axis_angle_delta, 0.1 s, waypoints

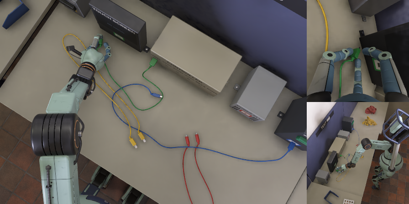R 593 364 26, 78 29 -55, 56 -70 44, 27, tips 0 -22 147, 19 11 147, -18 11 147. Base. Camera 391 -10 1184, 10 6 -99, 54 -84 0

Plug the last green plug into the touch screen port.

position: 0.2 0.1 -0.3; rotation: 0.78 -0.57 0.26 0.2; gripper: 2.5; thumb: 0.0 0.2 0.0; index: -0.2 -0.1 0.0; middle: 0.2 -0.1 0.0
base: 0.0 0.0 0.0
